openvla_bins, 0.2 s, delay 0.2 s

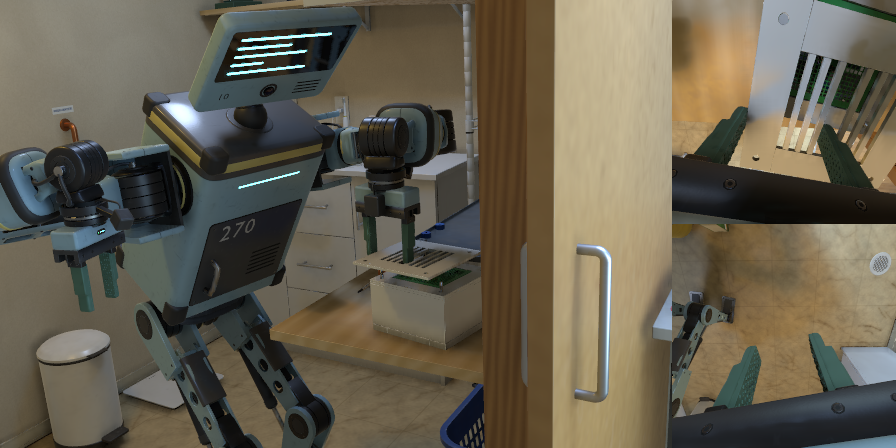R -370 114 1120, 7 96 26, -34 27 -90, 50. L 97 50 1290, 7 96 27, 73 13 -67, 72. Base. Camera 542, -7 -96 -26

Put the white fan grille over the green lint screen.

128 128 128 128 128 128 117 138 131 123 129 129 128 144 128 128 128
